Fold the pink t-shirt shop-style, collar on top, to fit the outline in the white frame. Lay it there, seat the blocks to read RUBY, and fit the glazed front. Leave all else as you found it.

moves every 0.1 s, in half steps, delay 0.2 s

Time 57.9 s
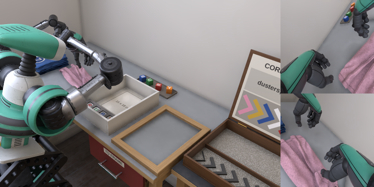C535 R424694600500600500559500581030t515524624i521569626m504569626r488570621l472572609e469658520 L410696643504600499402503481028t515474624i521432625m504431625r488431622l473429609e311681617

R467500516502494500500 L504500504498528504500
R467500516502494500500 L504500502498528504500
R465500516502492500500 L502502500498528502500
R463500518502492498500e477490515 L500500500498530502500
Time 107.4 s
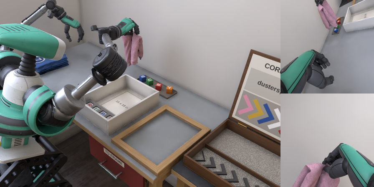C535 R492649602543570557547429552000t510537623i521548625m502551628r487548622l472549610e473628478 L408674637500600500400500500032t515476624i521430625m504430626r488430621l472428609e318673620

R502496500485494517500e514518503
R502494498485494517500e512516507
R500494498483496519500e513520513
R500496498483496519500e513522515
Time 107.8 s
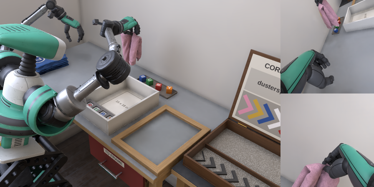C535 R492649602532580550553441561000t510537623i521548625m502551627r487548622l472549610e476631479 L408674637500600500400500500032t515476624i521430625m504430626r488430621l472428609e318673620

R500498500483496519500
R500498500485496519500
R500496500485496519500
R500496500485498519500
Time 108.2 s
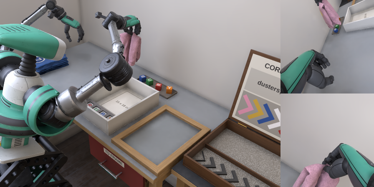C535 R491649602520589541558455569000t510537623i521548625m502551627r487548622l472549610e477634482 L408674637500600500400500500032t515476624i521430625m504430626r488430621l472428609e318673620

R500496500485496519500
R500498500485496517500
R502498500485498517500
R500498500485498517500
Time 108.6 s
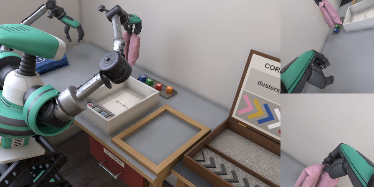C535 R491648601507594532561471574000t511537623i521548625m502551627r487548622l472549610e476635486 L408674637500600500400500500032t515476624i521430625m504430626r488430621l472428609e318673620

R500498500485498517500
R500498500485498517500
R502498500487498515500
R502498500489498515500
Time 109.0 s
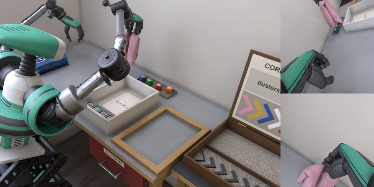C535 R490648601495597522562486577000t511537623i521547625m502551627r487548622l472549610e474635492 L408674637500600500400500500032t515476624i521430625m504430626r488430621l472428609e318673620

R500498498489498513500
R500500498489498513500
R500498500489498513500
R500498500491498512500
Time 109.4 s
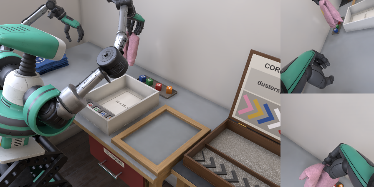C535 R490648601486598514562498579000t511537623i521547625m502551627r487548622l472549610e473635498 L408674637500600500400500500032t515476624i521430625m504430626r488430621l472428609e318673620

R500498500491498511500
R500500500492498508500
hold
hold
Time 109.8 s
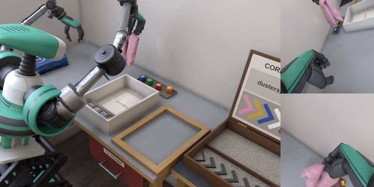C535 R490648601478597507560508579000t511537623i521547625m502551627r487548622l472549610e470636503 L408674637500600500400500500032t515476624i521430625m504430626r488430621l472428609e318673620

hold
hold
hold
R498498498
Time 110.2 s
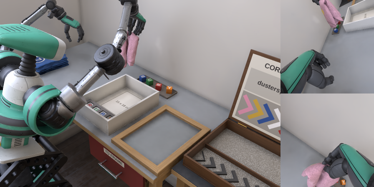C535 R490648601477597507560508579000t511537623i521547625m502551627r487548622l472549610e470636503 L408674637500600500400500500032t515476624i521430625m504430626r488430621l472428609e318673620

hold
hold
hold
hold
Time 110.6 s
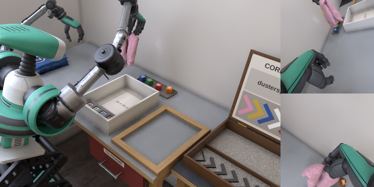C535 R490648601477597507560508579000t511537623i521547625m502551627r487548622l472549610e470636503 L408674637500600500400500500032t515476624i521430625m504430626r488430621l472428609e318673620

B499498500
B494492500
B486483500
L500496492500500500500 B478472500
